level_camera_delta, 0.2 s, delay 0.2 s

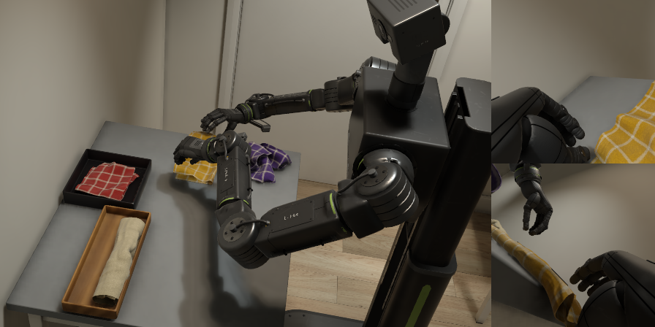R 19 1110 1487, -62 59 -52, -45 -81 -38, 64, tips 12 1 104, 18 78 105, 3 77 105, -11 78 102, -24 79 90. L -42 1039 1279, -18 93 32, 85 31 -42, 9, tips 13 -29 105, 17 -50 106, 3 -50 106, -10 -50 102, -23 -52 92. Base. Camera 1111, 7 63 77, 99 -11 0

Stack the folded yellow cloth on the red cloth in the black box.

R492500491500500500501t500500500i500500500m500500500r500500500l500500500 L500500500500500500501t500500500i500500500m500500500r500500500l500500500
